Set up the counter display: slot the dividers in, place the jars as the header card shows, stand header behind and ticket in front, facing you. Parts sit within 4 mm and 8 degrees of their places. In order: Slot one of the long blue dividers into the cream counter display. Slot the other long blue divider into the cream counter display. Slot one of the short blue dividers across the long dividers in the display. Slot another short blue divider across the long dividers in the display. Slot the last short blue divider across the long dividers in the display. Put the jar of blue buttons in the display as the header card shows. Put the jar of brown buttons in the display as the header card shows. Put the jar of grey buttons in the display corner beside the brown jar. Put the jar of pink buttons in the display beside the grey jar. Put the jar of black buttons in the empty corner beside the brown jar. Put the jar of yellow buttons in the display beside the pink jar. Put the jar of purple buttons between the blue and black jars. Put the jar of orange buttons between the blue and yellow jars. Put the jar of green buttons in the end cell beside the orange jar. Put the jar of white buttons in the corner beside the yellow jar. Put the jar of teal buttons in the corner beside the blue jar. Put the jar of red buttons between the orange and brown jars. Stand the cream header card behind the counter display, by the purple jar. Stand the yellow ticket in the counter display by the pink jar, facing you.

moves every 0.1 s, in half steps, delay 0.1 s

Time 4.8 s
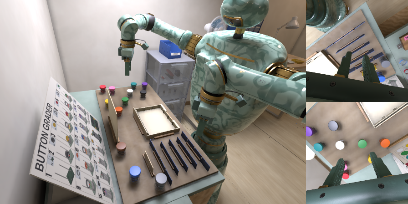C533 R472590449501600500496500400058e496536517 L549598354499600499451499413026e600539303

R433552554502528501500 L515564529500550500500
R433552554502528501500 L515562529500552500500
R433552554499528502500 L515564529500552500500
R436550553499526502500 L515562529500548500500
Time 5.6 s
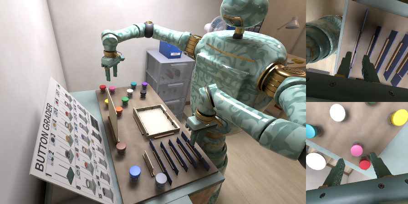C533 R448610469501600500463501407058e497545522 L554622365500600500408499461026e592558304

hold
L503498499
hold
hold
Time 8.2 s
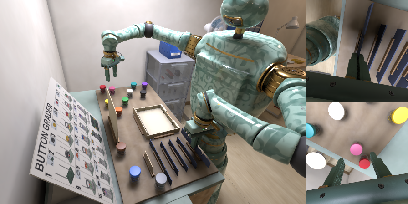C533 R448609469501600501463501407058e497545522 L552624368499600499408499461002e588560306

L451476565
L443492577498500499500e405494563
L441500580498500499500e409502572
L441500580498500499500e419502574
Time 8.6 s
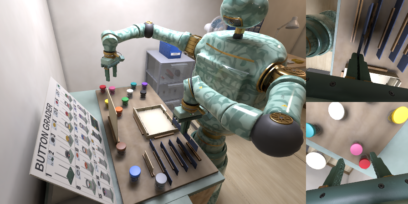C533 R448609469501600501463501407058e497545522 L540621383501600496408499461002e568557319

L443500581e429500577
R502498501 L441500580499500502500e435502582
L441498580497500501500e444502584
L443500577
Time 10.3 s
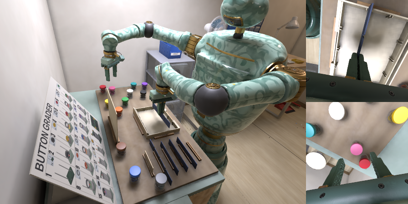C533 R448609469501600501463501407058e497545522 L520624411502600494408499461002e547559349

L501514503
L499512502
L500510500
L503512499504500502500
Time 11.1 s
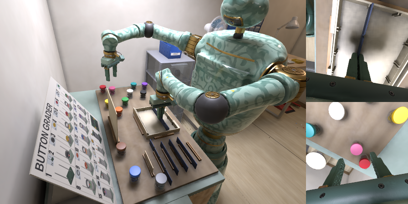C533 R448609469501600501463501407058e497545522 L520630411500600499408499461002e549565346

hold
hold
L500500500500500500512
hold
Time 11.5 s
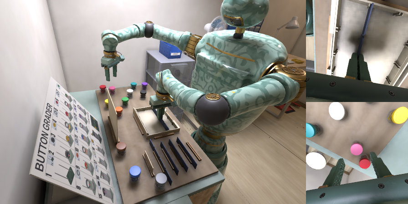C533 R448609469501600501463501407058e497545522 L519630411499600500408499461014e549565346

hold
hold
hold
hold
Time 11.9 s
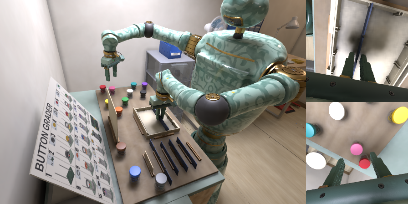C533 R448609469501600501463501407058e497545522 L519630411499600500408499461014e549565346

hold
hold
L503478499
L503458495
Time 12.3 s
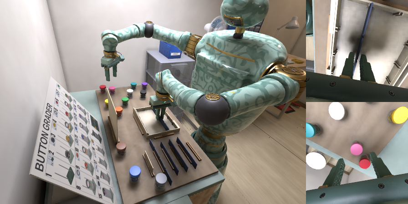C533 R448609469501600501463501407058e497545522 L520629411500600500408499461014e549564346

L501460467
L498474435500500500506
L496486411
L496492398500500500507e544502428
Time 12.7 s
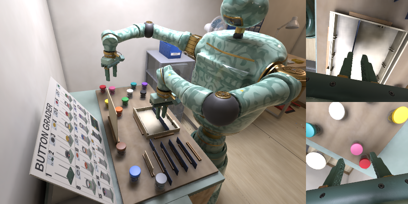C533 R448609469501600501463501407058e497545522 L519622399499600500408499461020e554559336

L498496394e550508429
L499500393e555508433
L497500392e556504440
L496500394e554504448
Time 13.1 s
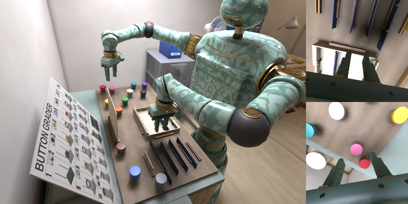C533 R448609469501600501463501407058e497545522 L518622376499600500408499461026e566561321

L496498394497500501500e553504455
L497498396
L498500412
L498500435
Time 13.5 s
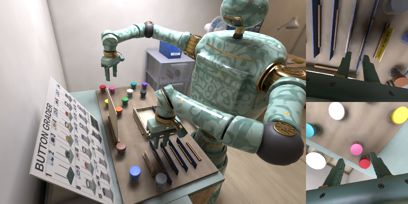C533 R448609469501600501463501407058e497545522 L518622354499600499408499461026e577562312

L499498466
hold
hold
L502500501
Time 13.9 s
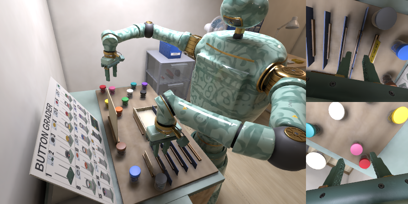C533 R448609469501600501463501407058e497545522 L517622350499600499408499461026e579562311

hold
hold
L502512501
L503526499498500499496
L503536499
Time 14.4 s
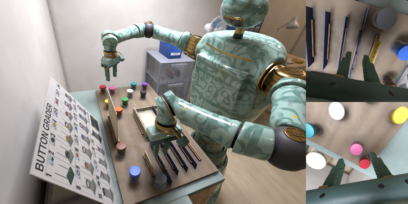C533 R448609469501600501463501407058e497545522 L518624350499600499408499461026e579564311

L500538500500500500493
L500526500
L502512501
L502504501
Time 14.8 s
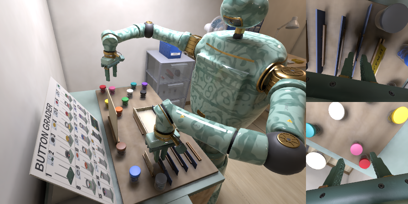C533 R448609469501600501463501407058e497545522 L518631349500600498408499461016e579567312

hold
hold
L500498500500500500484
hold
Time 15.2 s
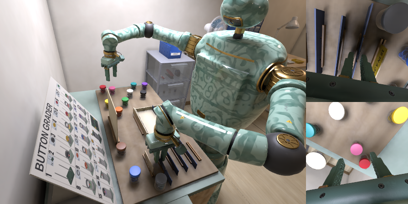C533 R448609469501600501463501407058e497545522 L518631349500600498408499461014e579567312

hold
hold
hold
hold
L500476500500500500506
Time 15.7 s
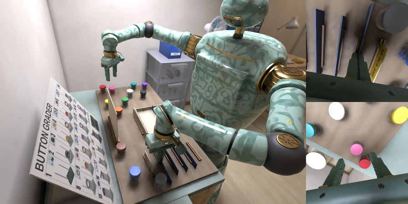C533 R448609469501600501463501407058e497545522 L518631349500600498408499461002e579567312

L500452504
L498442528
L492448556498500499500
L486462582496500498500
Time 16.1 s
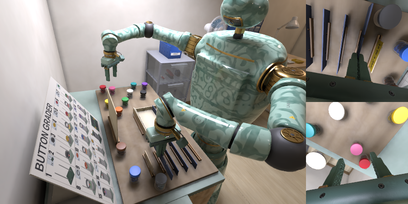C533 R449609469501600501463501407058e497545522 L517621353500600498408499461002e575560313

L484478597496500498500
L484490601
L483496603498500499500
L485500604
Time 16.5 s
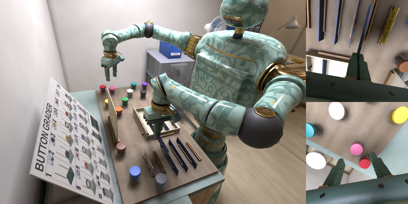C533 R448609469501600501463501407058e497545522 L513617374501600496408499461002e561556326

L485500604498500499500
L483502603498500499500
L485506599
L488514579498500499500
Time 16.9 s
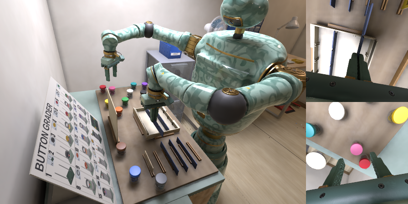C533 R448609469501600501463501407058e497545522 L510618397502600494408499461002e549555344

L492520552
L496514527
hold
hold
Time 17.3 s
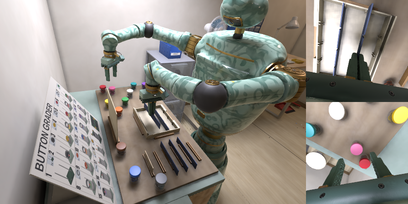C533 R448609469501600501463501407058e497545522 L508621407502600493408499461002e547557351

hold
hold
hold
L503506499
L501510498
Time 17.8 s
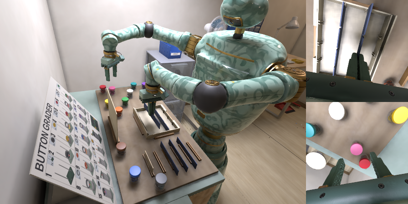C533 R448609469501600501463501407058e497545522 L508621407502600493408499461002e547557350

L501510498
L500510500e504516497
L502514501
L501516503
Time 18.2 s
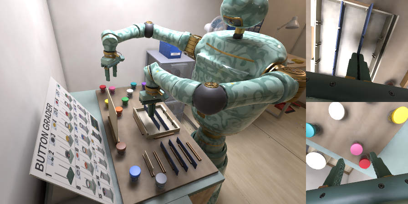C533 R448609469501600501463501407058e497545522 L508624406502600493408499461002e547560350

L501512503
L500510500
L501512498505500504500
L501514498508500506500
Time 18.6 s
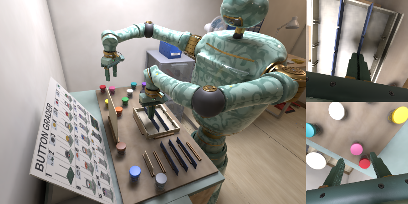C533 R448609469501600501463501407058e497545522 L508627407502600493408499461002e547563350

L503514499507500504500
L502512501506500501500
L500506500
hold
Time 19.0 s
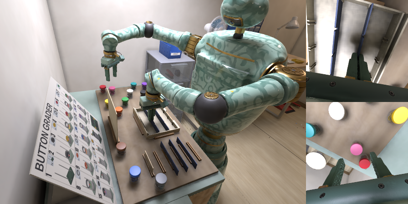C533 R448609469501600501463501407058e497545522 L508630406500600499408499461002e549566348

L502500501
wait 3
L500500500500500500512
hold
hold
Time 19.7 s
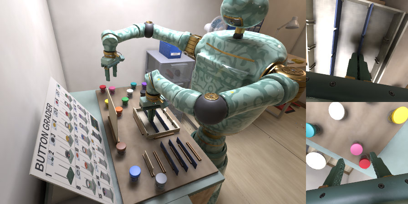C533 R448609469501600501463501407058e497545522 L508630406500600498408499461014e549566348

hold
hold
hold
hold
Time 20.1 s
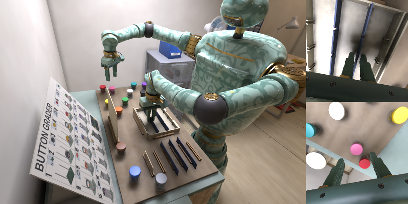C533 R448609469501600501463501407058e497545522 L508630406500600499408499461014e549566348

hold
hold
hold
L503478499
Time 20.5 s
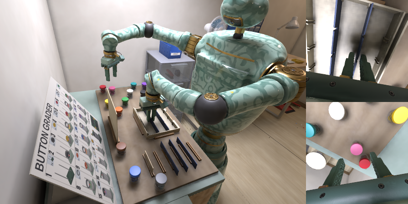C533 R448609469501600501463501407058e497545522 L508630406500600499408499461014e549566348

L506458496
L520460477
L539474452500500500506
L556486431
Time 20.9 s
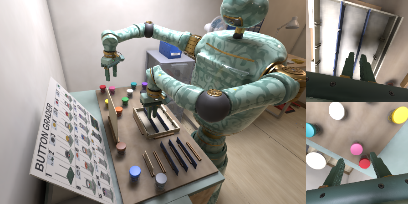C533 R448609469501600500463501407058e497545522 L511623403499600499408499461014e551560341

L565492421500500500512
L567496417
L568500415
L569500418
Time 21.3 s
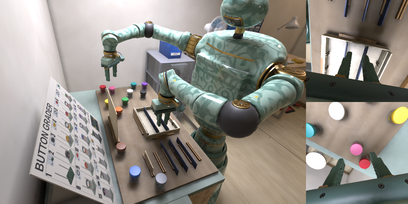C533 R448609469501600501463501407058e497545522 L524622386498600499408498461026e564558323

L569500418e582504429
L568500415
L566500419
L555500433
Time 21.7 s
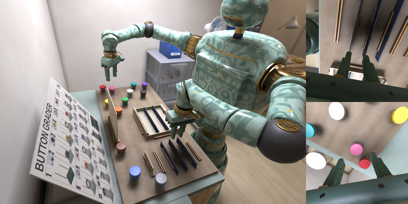C533 R448609469501600501463501407058e497545522 L539622368499600499408498461026e583559308

L542502450
L524502474
L509500491
hold
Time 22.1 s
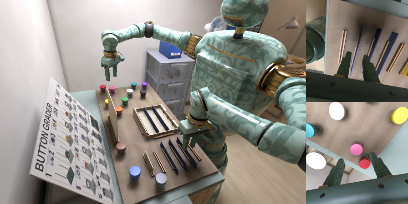C533 R449609469501600501463501407058e497545522 L546622360499600499408499461026e592559304

hold
L500514500
L500528500500500500496
L500536500
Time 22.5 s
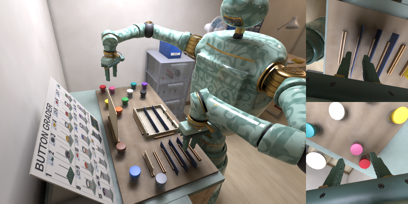C533 R448609469501600501463501407058e497545522 L546625359500600499408499461022e592561304

L500536500500500500494
L502526501
L502512501
L500504500
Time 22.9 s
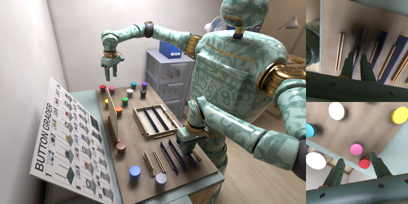C533 R448609469501600501463501407058e497545522 L546631359500600499408499461016e592565305

hold
hold
L502498501500500500484
hold
hold
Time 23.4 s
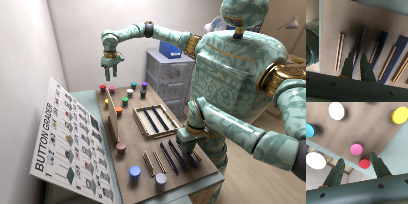C533 R448609469501600501463501407058e497545522 L546631359500600499408499461002e592565305

hold
hold
hold
L500476500499498502506
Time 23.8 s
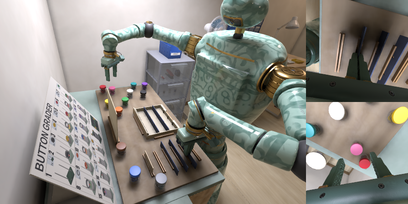C533 R448609469501600501463501407058e497545522 L546631359500600499408499461002e592565305

L498456504499494502500
L486452524500476500500
L474462549501460498500
L463476567500450500500
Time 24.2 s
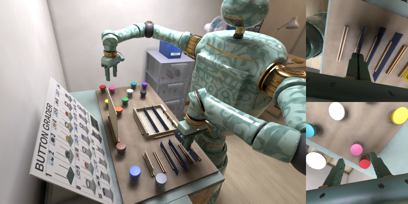C533 R449609469500600501463501407058e497545522 L544623363499600499414499450002e589560305

L460486574500448500500
L459492576500446500500
L458496577502446501500
L458498577502446501500e435492560
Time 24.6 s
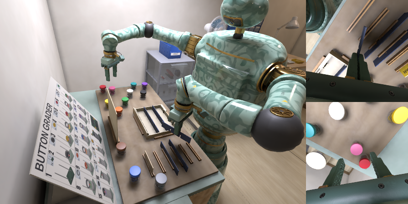C533 R448609469501600501463501407058e497545522 L534620381500600498444498417002e568553319

L456500576501444503500
L456500576501446503500
L458500577502446501500
L459498576502446501500
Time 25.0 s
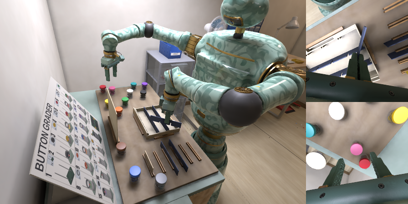C533 R448609469501600501463501407058e497545522 L524620398500600498482498402002e555550335

L458498577501446503500
L458500577501446503500
L457500575502446501500
L462498564502454501500
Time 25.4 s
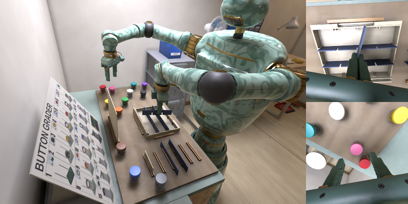C533 R448609469501600501463501407058e497545522 L515620414500600498522499403002e546547352

L470498552502464501500
L484498528500478500500
L496498509
hold
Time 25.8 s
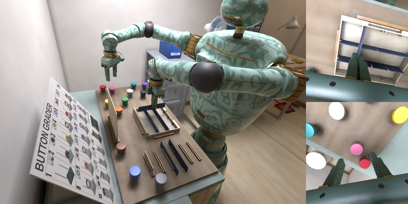C533 R448609469501600501463501407058e497545522 L511620422500600498540499408002e544546361

hold
hold
L500500500
L501502498
L501508498
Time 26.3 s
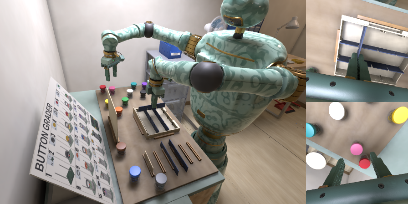C533 R448609469501600501463501407058e497545522 L511620422500600499539499408002e544546361

L501512498
L500510500
L500510500
L500510500
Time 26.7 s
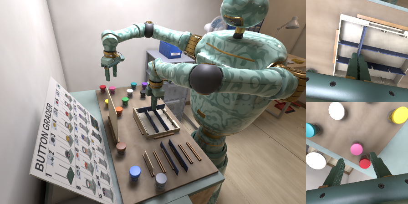C533 R448609469501600501463501407058e497545522 L511623421500600499539499408002e544548361

L499510497
L499508497
L500512500e499516497
L502520501
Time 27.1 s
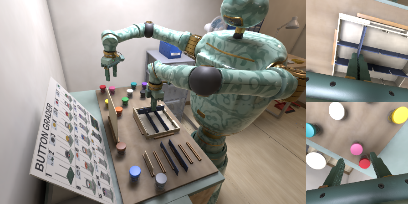C533 R448609469501600501463501407058e497545522 L510625421500600499539499408002e544550361

L502524501
L502520501
L502512501501500503500
hold
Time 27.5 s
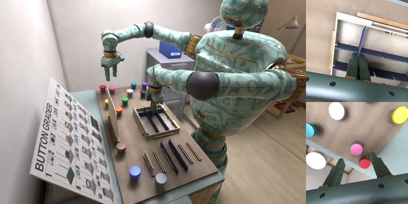C533 R448609469501600501463501407058e497545522 L510630421499600499539499408002e544554361

L501500498500500500500
hold
hold
L502498501500500500512
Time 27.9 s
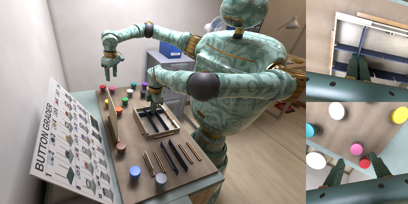C533 R448609469501600501463501407058e497545522 L510630421499600499539499408002e544554361

hold
hold
L500500500
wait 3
L504476497500508500500
